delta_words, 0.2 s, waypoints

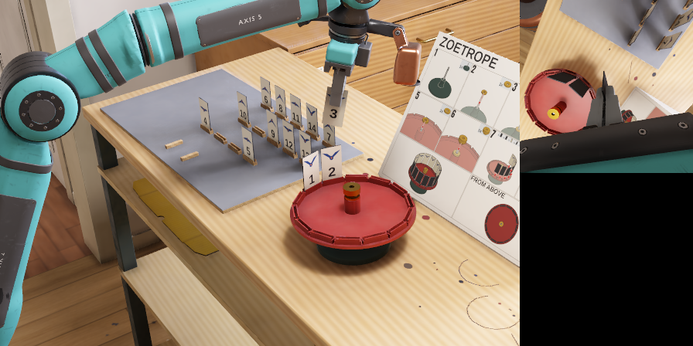R 84 681 1409, -17 98 5, 26 0 96, 1. Camera 888, -4 51 86, 100 8 0

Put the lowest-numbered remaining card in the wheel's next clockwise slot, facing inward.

R right 30 near 50 ccw 2 close 1
